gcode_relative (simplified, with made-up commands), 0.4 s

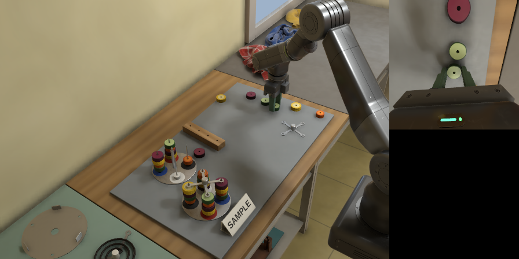R 580 -323 24, 0 0 -100, 0 -100 0, 35. Base. Camera -3 862 983, 50 -59 -63, -79 -60 -6

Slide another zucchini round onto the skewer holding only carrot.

G91 G1 X-0.4 Y0.6 Z8.8 A0.1 B0.1 C0.0 S32.8
